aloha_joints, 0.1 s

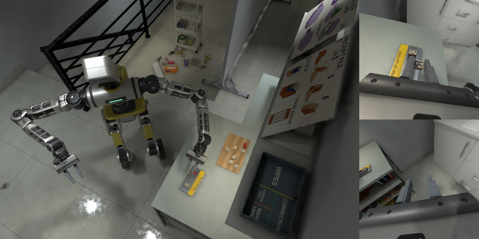R joints 72 87 -73 130 -119 40 34, 466 -271 234, 76 31 -57, 38 -93 0, 36. L joints 25 65 -34 90 -72 42 -52, 523 321 88, 58 -58 -58, -70 -71 0, 25. Torso joints 405. Base. Camera 978 194 1439, -51 10 -85, 24 97 -3
[0.442, 1.142, -0.589, 1.567, -1.255, 0.725, -0.904, 0.22, 1.253, 1.513, -1.268, 2.273, -2.072, 0.703, 0.599, 0.32, 0.405, 0.000, 0.000, 0.000]

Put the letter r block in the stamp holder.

[0.439, 1.154, -0.590, 1.582, -1.260, 0.720, -0.892, 0.00, 1.253, 1.521, -1.267, 2.281, -2.071, 0.700, 0.600, 0.32, 0.405, 0.018, 0.000, -0.009]
